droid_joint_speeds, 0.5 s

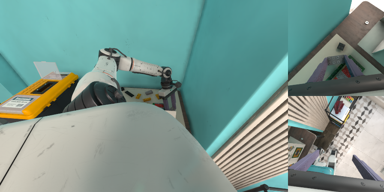R joints 133 39 -97 110 -51 98 -108, 343 -144 419, 0 0 -100, 0 -100 0, 128. L joints 37 87 -57 88 -72 61 -68, 405 491 86, 17 -30 -94, -87 -49 0, 62. Torso joints 378. Base. Head 73 40. Camera 94 82 607, 22 74 -64, 96 -29 0

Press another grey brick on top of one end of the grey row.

[0.00, 0.00, 0.00, 0.00, 0.00, 0.00, 0.00, 0.00, -0.02, 0.08, 0.04, 0.02, 0.08, 0.45, -1.22, 0.59, 0.000, 0.000, 0.000, 0.000, 0.00, 0.00]
